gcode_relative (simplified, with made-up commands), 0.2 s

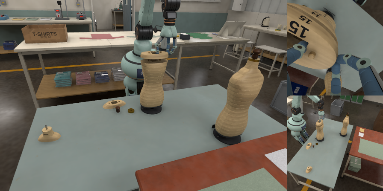R 422 -5 365, 1 3 -100, -6 100 3, 39, tips 0 -63 146, 7 6 144, -8 7 144. Base. Camera 1310 -446 635, -82 29 -49, 31 95 3

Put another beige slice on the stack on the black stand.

G91 G1 X0.0 Y0.1 Z-0.8 A0.1 B-0.2 C0.0 S24.0
